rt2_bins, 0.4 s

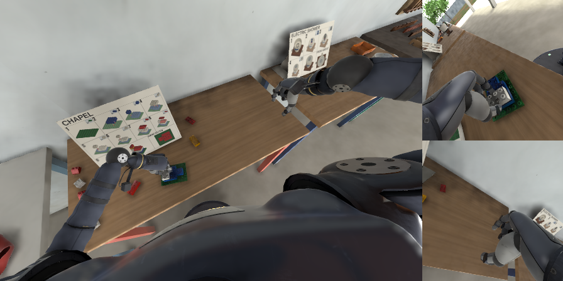R 398 -372 317, 0 0 -100, 100 0 0, 39, tips 15 10 125, 15 84 126, 6 43 74, -10 41 66, -21 39 60. L 372 131 53, 1 0 -100, 8 100 1, 15, tips 16 -26 124, 15 -67 125, 6 -45 63, -10 -43 56, -22 -42 51. Base. Head -17 60. Camera 114 -20 706, 48 -15 -87, -29 -96 0

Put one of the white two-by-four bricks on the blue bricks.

0 128 128 128 128 128 128 152 128 128 128 128 128 128 128 128 128 128 128 128 128 128 128 128 128 124 128 128 127 255 127 128 129 128 128 128 128 128 128 128 128 128 128 128 128 128 128 128 128 128
